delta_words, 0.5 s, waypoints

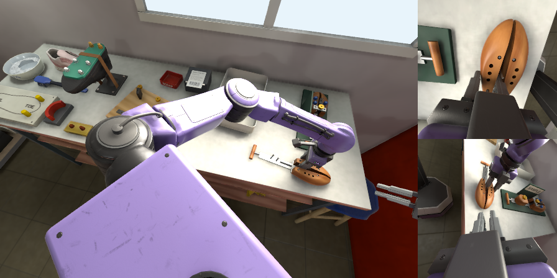R 547 563 123, -64 56 52, 20 -53 82, 14. L 388 667 257, 0 100 0, -42 0 -91, 32. Base. Head 48 61. Camera 698, 0 88 48, 100 0 0

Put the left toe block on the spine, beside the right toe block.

R left 1 L down 2 away 1 tipaway 0 open 15 B500500500 E500500
